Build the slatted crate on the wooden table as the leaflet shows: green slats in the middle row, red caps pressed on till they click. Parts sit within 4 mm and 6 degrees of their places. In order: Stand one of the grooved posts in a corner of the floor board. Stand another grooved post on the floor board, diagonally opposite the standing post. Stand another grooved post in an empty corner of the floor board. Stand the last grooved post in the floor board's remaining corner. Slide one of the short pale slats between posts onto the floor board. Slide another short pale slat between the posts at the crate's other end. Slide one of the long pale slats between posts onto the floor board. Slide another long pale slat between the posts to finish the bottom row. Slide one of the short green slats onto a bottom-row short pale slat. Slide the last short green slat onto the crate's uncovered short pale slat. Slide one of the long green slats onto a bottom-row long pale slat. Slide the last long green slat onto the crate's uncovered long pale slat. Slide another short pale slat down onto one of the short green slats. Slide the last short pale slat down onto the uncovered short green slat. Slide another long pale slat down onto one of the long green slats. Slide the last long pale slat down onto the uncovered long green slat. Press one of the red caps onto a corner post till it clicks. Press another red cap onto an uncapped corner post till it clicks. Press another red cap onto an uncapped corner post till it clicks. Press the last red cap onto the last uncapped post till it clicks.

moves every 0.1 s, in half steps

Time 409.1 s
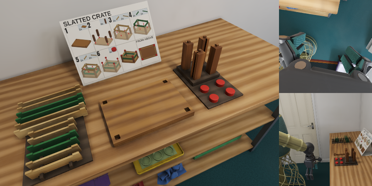C546 R692588368500600500597500523112e770457313

R498500499
B500500502
B500500507
B500500514
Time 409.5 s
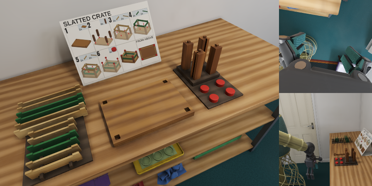C546 R690588368500600500597500524112e769457315

B500500521
R497498500 B500500528
R497498500 B500500534
B500500540
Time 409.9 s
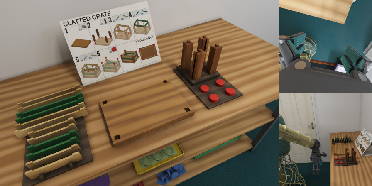C546 R674588372500600500594500533112e759457325

R497500500 B500500546
B500500552
B500500558
R497498498 B500500563
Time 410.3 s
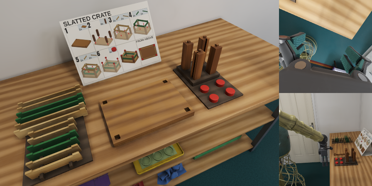C546 R644588375500600500587500549112e738457342

B500500567
B500500571
R498500499 B500500574
B500500577
